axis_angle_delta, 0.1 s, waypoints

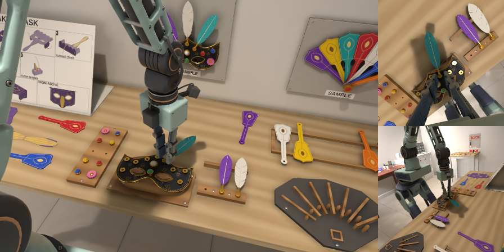R 421 -87 90, 0 0 -100, -47 -88 0, 21. Camera -31 -232 615, 73 14 -67, 21 -98 3

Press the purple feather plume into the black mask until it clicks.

position: -1.7 -8.6 -0.2; rotation: 0.00 0.02 1.00 13.8; gripper: 2.1
